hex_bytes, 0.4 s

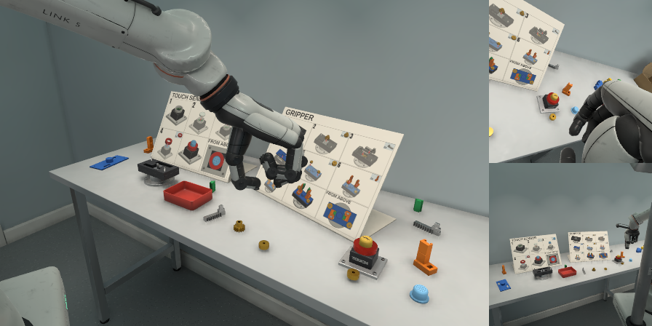R 40 282 570, 2 100 1, 98 -2 20, 10, tips 24 44 154, 25 90 157, 9 62 105, -14 57 94, -30 55 85. Base. Camera 521, 0 37 93, 100 1 0

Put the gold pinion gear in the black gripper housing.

7FB80B805800800800ED8800800800800800800800800800800800800800800800AD958EB06
